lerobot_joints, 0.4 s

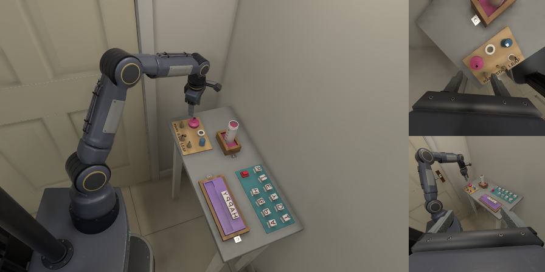R joints 4 -12 -6 98 42 88 100, 345 -178 395, 21 86 -46, 94 -31 -14, 110. L joints 32 24 -8 74 -11 69 117, 420 546 118, 3 -1 -100, -44 -90 0, 65. Torso joints 433. Base. Camera 307 -240 944, 14 60 -79, 99 -8 11
{"right_j1.pos": 4.2, "right_j2.pos": -12.1, "right_j3.pos": -6.4, "right_j4.pos": 97.9, "right_j5.pos": 41.6, "right_j6.pos": 87.8, "right_j7.pos": 100.4, "right_grip.pos": 100, "left_j1.pos": 32.1, "left_j2.pos": 23.8, "left_j3.pos": -8.1, "left_j4.pos": 74.1, "left_j5.pos": -11.2, "left_j6.pos": 68.8, "left_j7.pos": 117.1, "left_grip.pos": 59, "t1.pos": 433.4, "forward.pos": 0.0, "left.pos": 0.0, "turn_left.pos": 0.0}

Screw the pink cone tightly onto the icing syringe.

{"right_j1.pos": 4.2, "right_j2.pos": -12.1, "right_j3.pos": -6.4, "right_j4.pos": 97.9, "right_j5.pos": 41.6, "right_j6.pos": 87.9, "right_j7.pos": 100.4, "right_grip.pos": 100, "left_j1.pos": 32.5, "left_j2.pos": 27.5, "left_j3.pos": -9.0, "left_j4.pos": 73.1, "left_j5.pos": -12.1, "left_j6.pos": 67.0, "left_j7.pos": 117.4, "left_grip.pos": 56, "t1.pos": 433.4, "forward.pos": -0.1, "left.pos": 0.0, "turn_left.pos": 0.0}
